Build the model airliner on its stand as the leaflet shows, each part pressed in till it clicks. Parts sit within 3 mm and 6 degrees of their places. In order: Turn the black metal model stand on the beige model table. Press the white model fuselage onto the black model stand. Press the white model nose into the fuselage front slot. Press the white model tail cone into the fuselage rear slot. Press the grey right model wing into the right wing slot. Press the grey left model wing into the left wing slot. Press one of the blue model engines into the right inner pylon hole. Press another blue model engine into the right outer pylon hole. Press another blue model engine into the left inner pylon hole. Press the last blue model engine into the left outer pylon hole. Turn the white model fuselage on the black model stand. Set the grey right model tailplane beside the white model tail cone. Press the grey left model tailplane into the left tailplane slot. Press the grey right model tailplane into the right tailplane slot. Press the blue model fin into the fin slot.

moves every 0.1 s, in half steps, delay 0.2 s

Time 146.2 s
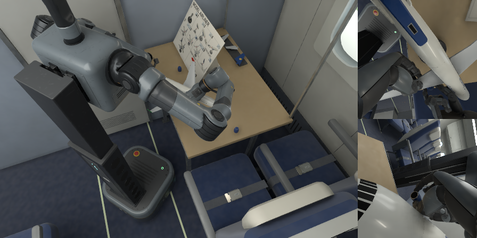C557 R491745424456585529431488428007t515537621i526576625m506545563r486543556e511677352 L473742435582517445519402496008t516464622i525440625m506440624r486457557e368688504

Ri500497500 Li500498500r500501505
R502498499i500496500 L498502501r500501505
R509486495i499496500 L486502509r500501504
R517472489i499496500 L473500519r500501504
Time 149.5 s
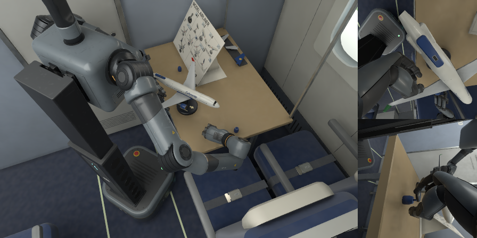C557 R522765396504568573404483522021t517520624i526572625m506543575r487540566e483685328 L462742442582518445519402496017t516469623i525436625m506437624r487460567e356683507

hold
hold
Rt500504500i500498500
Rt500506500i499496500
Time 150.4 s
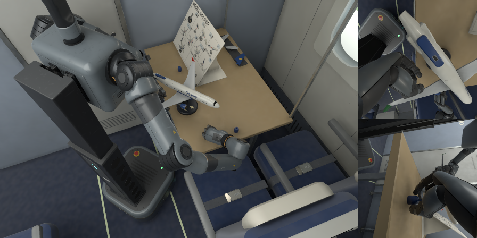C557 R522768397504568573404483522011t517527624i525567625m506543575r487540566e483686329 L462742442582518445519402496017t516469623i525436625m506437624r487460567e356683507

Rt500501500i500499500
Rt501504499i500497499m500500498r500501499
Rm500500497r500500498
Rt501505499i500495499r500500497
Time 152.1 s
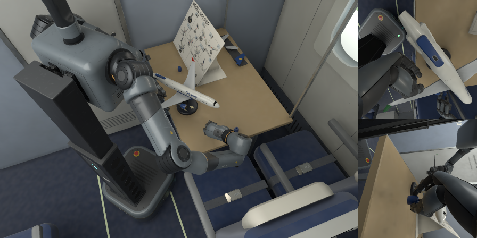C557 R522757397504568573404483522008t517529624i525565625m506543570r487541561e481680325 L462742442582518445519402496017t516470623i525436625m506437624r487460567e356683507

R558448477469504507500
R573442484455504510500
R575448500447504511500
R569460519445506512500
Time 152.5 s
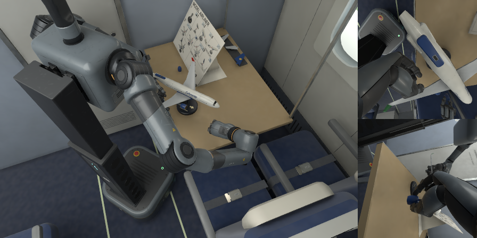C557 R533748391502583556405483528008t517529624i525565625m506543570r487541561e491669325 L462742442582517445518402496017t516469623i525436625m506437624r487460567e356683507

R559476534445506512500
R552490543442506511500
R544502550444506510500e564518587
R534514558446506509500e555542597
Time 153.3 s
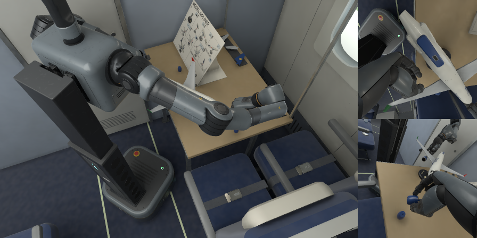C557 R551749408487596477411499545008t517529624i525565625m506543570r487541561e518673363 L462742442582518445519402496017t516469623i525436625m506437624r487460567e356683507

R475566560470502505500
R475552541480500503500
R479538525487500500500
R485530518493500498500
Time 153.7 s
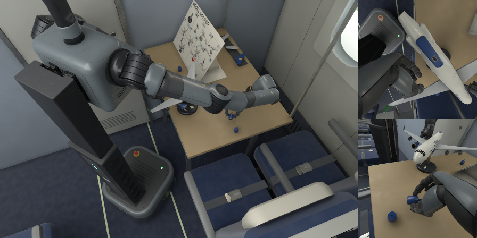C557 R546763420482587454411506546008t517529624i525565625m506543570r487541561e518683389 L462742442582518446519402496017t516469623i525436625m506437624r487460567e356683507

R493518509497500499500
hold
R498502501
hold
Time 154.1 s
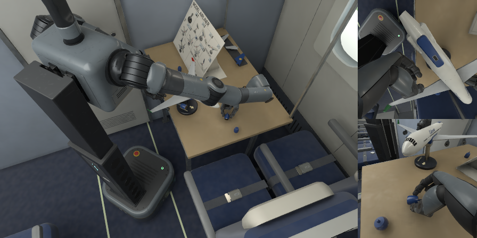C557 R544767422482585451411507546008t517529624i525565625m506543570r487541561e516685394 L462742442582518446519402496017t516469623i525436625m506437624r487460567e356683507

hold
hold
R500504500
R500510500t500503499i500496499
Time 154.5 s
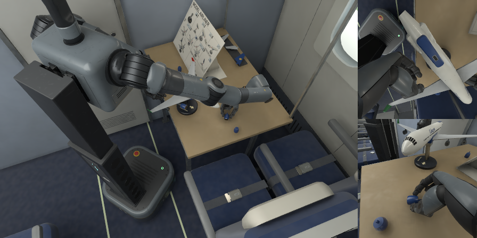C557 R544767422482585451411507546008t517529624i525565625m506543570r487541561e516685394 L462742442582517445519402496017t516469623i525436625m506437624r487460567e356683507

Rt500501500i500499500
Rt500499500i500501500
Rt500499500i500502500
Rt500498500i500502500
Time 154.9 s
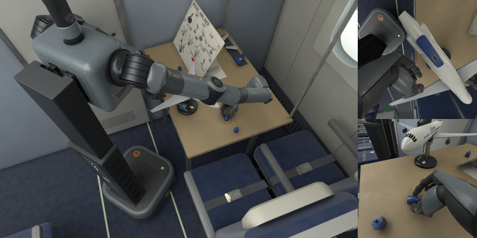C557 R544768422482585451411507546010t516528624i525566625m506543570r487541561e515685396 L462742442582517445519402496017t516469623i525436625m506437624r487460567e356683507

Rt500497500i500503500
Rt501493500i501505500m500500501r500500501
Rm500500503r500499503
Rm500500504r500499504
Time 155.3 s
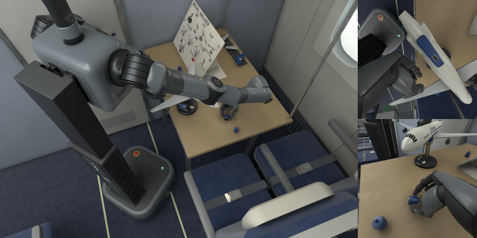C557 R544768422482585451411507546017t517524624i526570625m506543570r487541562e515685396 L462742442582518445519402496017t516469623i525436625m506437624r487460567e356683507

Rm500500504
R500500500502500499500t500499500i500501500r500500502
R499498498512500498500t500498500i500501500
R498492494523502494500r500500501
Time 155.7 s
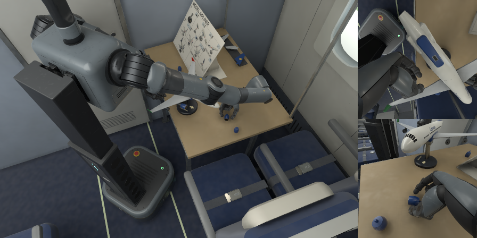C557 R544768422482586452411507546020t517521624i526572625m506543574r487540565e515685395 L462742442582517445519402496017t516469623i525436625m506437624r487460567e356683507

R497488491537502491500
R498486488548502487500
R495486487552500485500
R496486489555500486500
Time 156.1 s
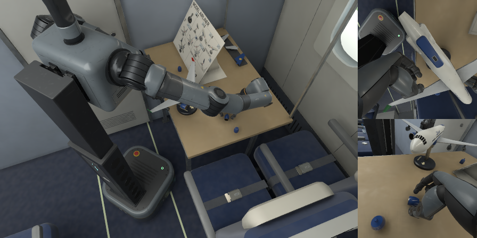C557 R544766421490597479412501548022t517519624i526573625m506543574r487540566e516683375 L462742442582518445519402496017t516469623i525436625m506437624r487460567e356683507

R497490491555502486500
R497494491554502484500
R498498488554502484500
R498500488553500487500e448524445
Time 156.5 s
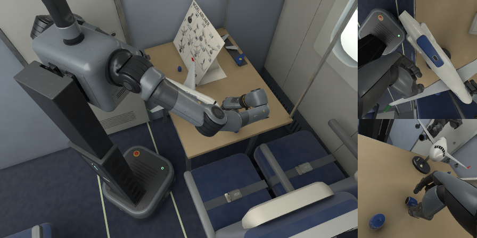C557 R544764421499599514412493547022t517519624i526573625m506543574r487540566e510681355 L462742442582517445519402496017t516469623i525436625m506437624r487460567e356683507

R498502488548500487500
R498504490542502487500
R498504494534502489500
R499504496525500493500
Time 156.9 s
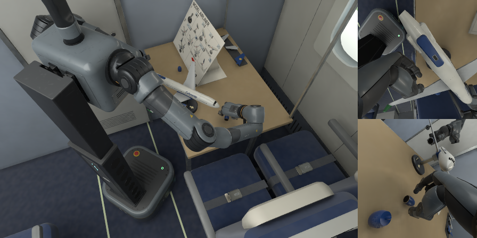C557 R544764419509588548411486543022t517519624i526573625m506543574r487540566e500686345 L462742442582518445519402496017t516469623i525436625m506437624r487460567e356683507

R499502498513500495500
R500502500504500499500
hold
hold
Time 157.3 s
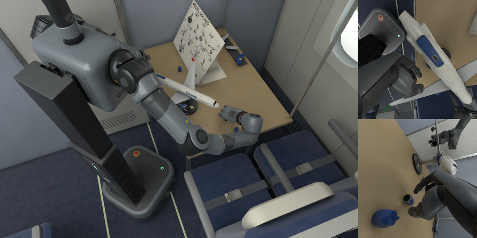C557 R544765419512581558410484542022t517519624i526573625m506543574r487540566e497689344 L462742442582518445519402496017t516469623i525436625m506437624r487460567e356683507

R499512496499498498500t500501500i500499500
R497522492499496498500t500504500i500496500
R496520495t500506500i500494500
R499510498i500494500
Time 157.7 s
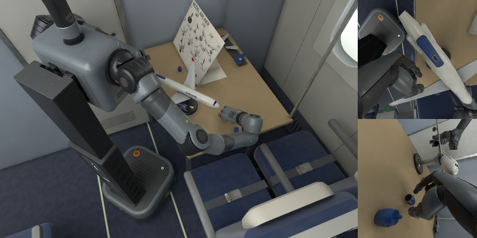C557 R544767418512581558410485540021t517520624i526572625m506543574r487540566e497690345 L462742442582517445519402496017t516470623i525436625m506437624r487460567e356683507

Rt500505500i500494500
Rt500505500i500494500
Ri500494500
Rt500500499i500498499
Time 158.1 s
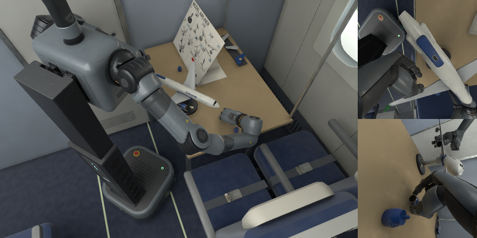C557 R544768418512581558410485540011t517526624i525565625m506543574r487540566e497690345 L462742442582518445519402496017t516469623i525436625m506437624r487460567e356683507

Rt502521493i498478491m500500499r500500499
Rt506542480i497461476m500500497r500500497
Rt509553467i496452462
Rm500500497r500500497
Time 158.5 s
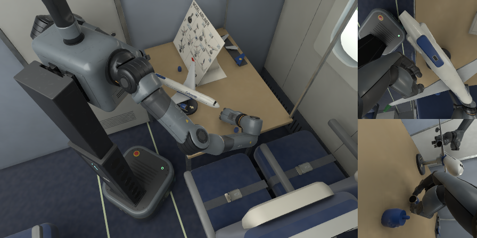C557 R544768418512581558410485540006t513530622i525561624m506543573r487540565e497690345 L462742442582518445519402496017t516469623i525436625m506437624r487460567e356683507

R498492501t515550468i496452462m500500497r500500497
R498482501t520544472i496450461m500500497
R500470500t522541474i496448460m500500497r500500497
R500462500
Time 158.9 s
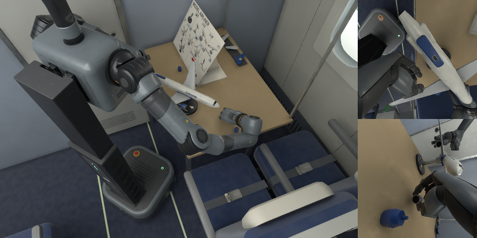C557 R543767418512581557410485540000t504540618i525564624m506544569r487540561e497690344 L462742442582518445519402496017t516470623i525436625m506437624r487460567e356683507

R500460500t523539475i496447459m500500497r500501497
R500464500
R500480500t523540474m500500497r500501498
hold
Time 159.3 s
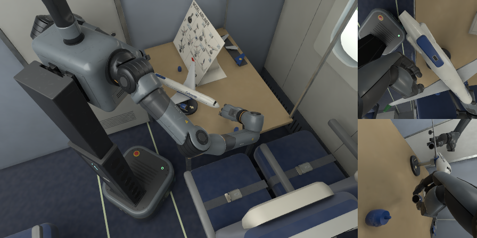C557 R543758418512581557410485540000t507539619i525566624m506544566r487541558e497685340 L462742442582517445519402496017t516469623i525436625m506437624r487460567e356683507

R500500500t521540473i497445457m500501498r500501499
hold
R499500496500498500500t518539474i497442456r500501499 L497500497t501502501i500499500m500499501
R497498480500492500500 L485498488498500501500m500499501e494498500
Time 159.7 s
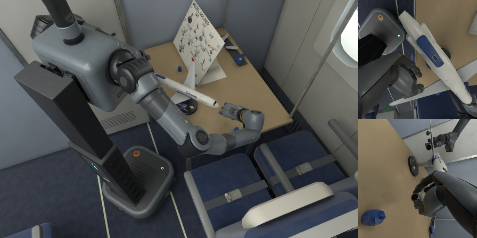C557 R544758418512581558410485540002t515539620i526570624m506544564r487542557e497685340 L462742442582518445519402496017t516470623i525436625m506437624r487460567e356683507

R496496461499486498500 L472496476m500499500e484502497
R486492445499478498500t510539475i497440456 L462496465e476510492
R474488439500472500500 L460496459e474514488
R457484441501466502500 L473496461e484518487
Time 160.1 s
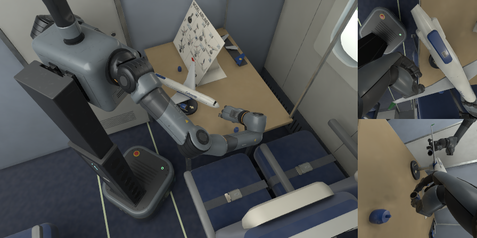C557 R542757411507581558406486531003t521538620i526571624m506545564r486543556e498682338 L457742437582517445519402497019t517472624i525436625m506436625r487460567e353684507

R444480446500462500500 L489496470499500498500e496516489
R429474451500456500500 L498498484
R417470460500452500500
R407468472501448502500
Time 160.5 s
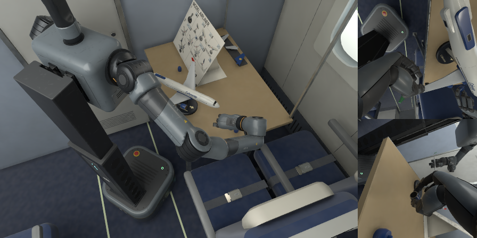C557 R530753399490581558401486503003t521539621i526571624m506545564r486543556e497675332 L453741431582517445518402497020t517472624i525435625m506435625r487460567e351687504

R401468485501448502500
R399470497500450500500t507538476i496439456
R397474510500450500500e505476496
R400478528501452502500
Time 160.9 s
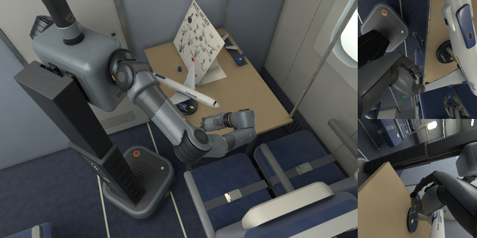C557 R509746394470581550407486467003t520539621i526571624m506545564r486543556e496665328 L453741431582517445518402497020t517472624i525435625m506435625r487460567e351687504

R406480541501454502500
R422486550498462501500
R440494556500470500500
R456498554501478502500
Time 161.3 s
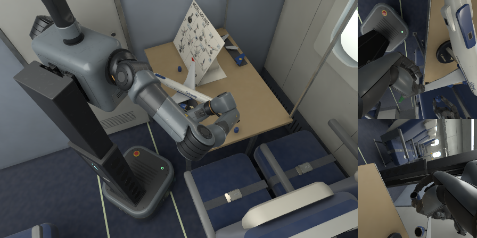C557 R487742403454581536424486437002t519539621i526571624m506545564r486543556e501665332 L453741431582517445518402497020t517472624i525435625m506435625r487460567e351687504

R469500548501484502500
R476504539500486500500
R478506532500488500500
R487502517
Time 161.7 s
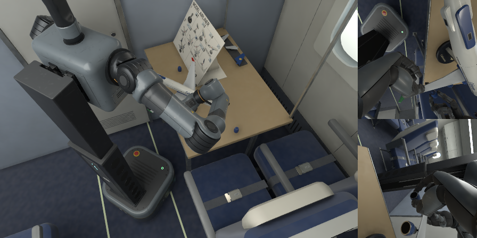C557 R480743411450581531432485428002t519539621i526571624m506545564r486543556e505673340 L453741431582517445518402497020t517472624i525435625m506435625r487460567e351687504

R496500506
hold
hold
hold
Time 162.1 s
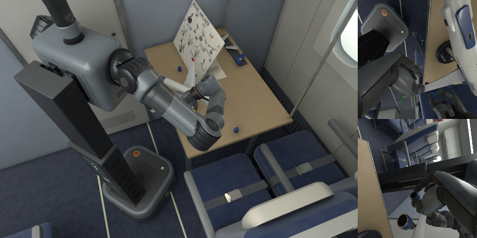C557 R479743414449581529434485426002t519539621i526571624m506545564r486543556e506675342 L453741431582517445518402497020t517472624i525435625m506435625r487460567e351687504

R501502508499494498500 L512500491
R501504515498488494500t508537477 L524500483
R500502513499490496500 L527500481
L524500483501498502500
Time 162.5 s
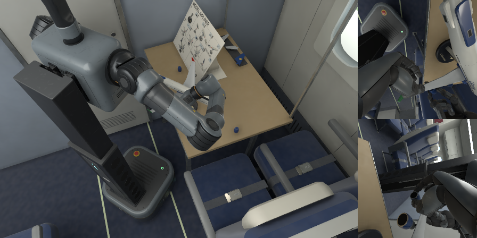C557 R479744415450582527437486424002t519539621i526571624m506545564r486543556e507676345 L456741429582517445518402497020t517472624i525435625m506435625r487460567e353689503

L520500484
L515500488t500496500i500504500m500503500
L511498494t500493500i499506500m500505500
R500500500 L508500497i499506500m500505500
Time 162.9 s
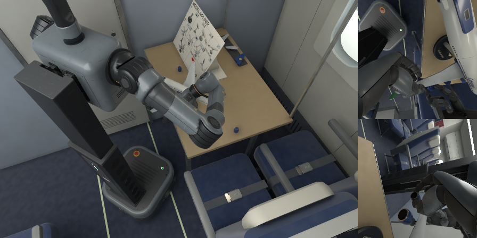C557 R479744415449582526438486423002t517539620i526571624m506545564r486543556e507677346 L460742426582517446519402497017t517470624i525437625m506437625r487460567e358692501

Lt500494500i499506500m500505500
L500500500t500494500i499506500m500505500
Lt500494500i499507500m500505500
Lt500494500i500504500m500505500
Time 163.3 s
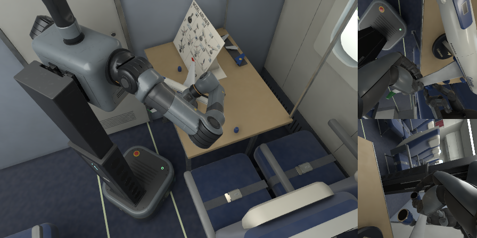C557 R479744416449582526438486423002t517539620i526571624m506545564r486543556e507677345 L461742426582517446519402497003t517463624i524444626m506443625r487460567e359693501

Lt501489496i499508497m500505498
Lt504467483i499519491m500515491r500500497
Rt510536478i496440455 Lt509452466i498528484m500524484
Lt510449460i497531481m500526481r500500497
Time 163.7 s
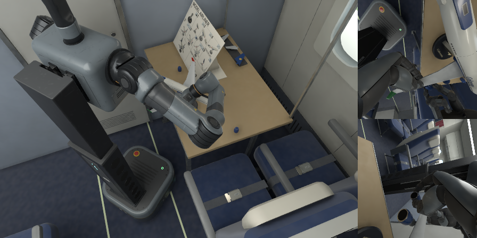C557 R479744416449582526438486423002t517539620i526571624m506545564r486543556e507677345 L461742426582517446519402497000t517460624i524445626m506445625r487460566e359693501

Lt511449461i497532481m500527482r500500497
Lm500527481r500500497
Li497533481r500500497
Lr500500497
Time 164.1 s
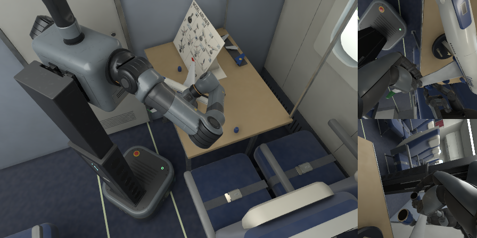C557 R479744416449582526438486423003t517538621i526570624m506545564r486543556e507677345 L461742426582517446519402497000t515458623i524446625m506445624r487460561e359693501

hold
Lr500499497
R500500500500502500500
R497498499497508499500
R497498497497514499500 Lr500499499
R499500496499512498500
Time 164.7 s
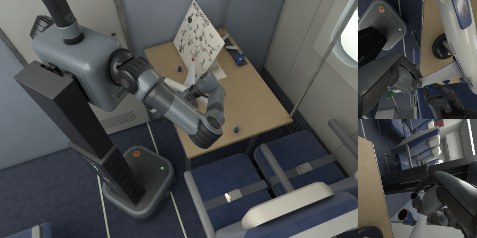C557 R479744416450582526437486424003t517538621i526570624m506545564r486543556e507676345 L461742426582518446519402497000t515459623i524446625m506445624r487459558e359693501

R499500498
hold
hold
hold
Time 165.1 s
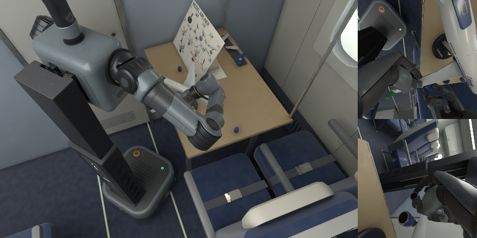C557 R479744415452583529432486428003t517538621i526570624m506545564r486543556e506675343 L461742426582518446519402497000t516459623i524446625m506445624r487458557e359693501

R496500501
R492500503
R489500506
R489500506
R489498506
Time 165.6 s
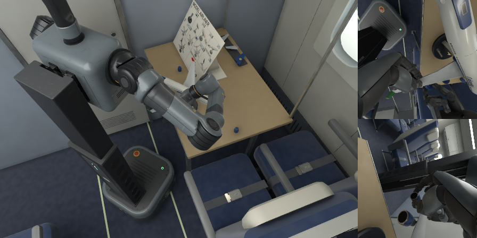C557 R478744416452583529432486428003t517538621i526570624m506545564r486543556e506676344 L461742426582518446519402497000t516459623i524446625m506445624r487458557e359693501

hold
hold
Lt513450462i497533480r500499499
hold
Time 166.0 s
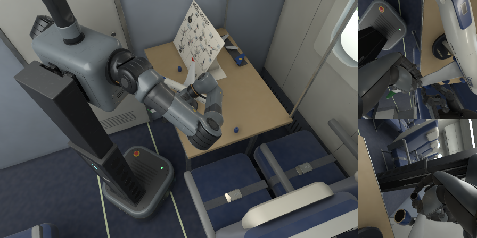C557 R476744417452583529432486428003t517538621i526570624m506545564r486543556e506677344 L461742426582518446519402497000t516459623i524446625m506445624r486457557e359693501

R498500501 L499500498
R494500502501502502500 L501500497
R491500503503504503500 L504500494
R488500507 L506500493
R486500507 L508500493
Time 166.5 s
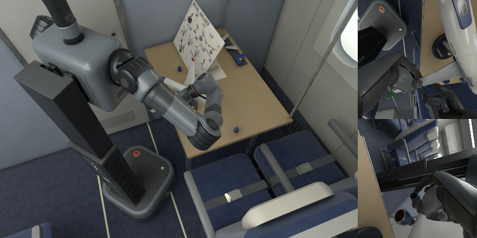C557 R476744417452582530431486429003t518538621i526570624m506545564r486543556e506677344 L461742426582518446519402497000t516459623i524446625m506445624r486457556e359693501

R486500509 L511500490
R484500510t507542471i495443463 L513500489
R484500510 Lt511449460i497532481m500526482
R483500511 L515498488
